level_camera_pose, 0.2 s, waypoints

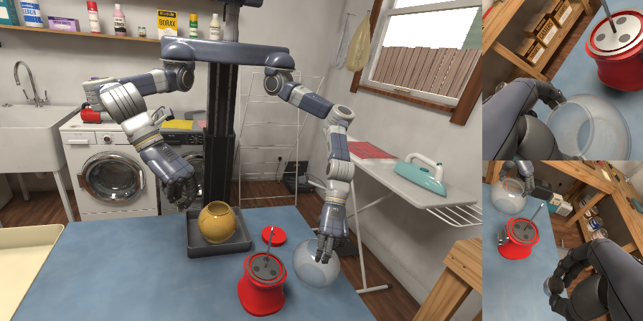R -114 334 463, 0 100 0, 92 0 -39, 18, tips 15 31 124, 24 67 125, 6 60 125, -10 43 56, -22 42 51. L 285 522 540, 0 100 0, 25 0 97, 75, tips 15 -1 124, 24 -91 125, 6 -91 125, -10 -40 66, -21 -39 60. Base. Camera 1468, 4 43 90, 100 -9 0
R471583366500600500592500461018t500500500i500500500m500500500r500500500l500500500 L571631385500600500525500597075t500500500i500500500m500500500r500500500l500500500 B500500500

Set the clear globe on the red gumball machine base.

R471583366500600500592500461003t503516495i498488497m500497499r500499500l501499500 L571630385500600500525500597058t501474499i499512500m500511499r500500497l501500497
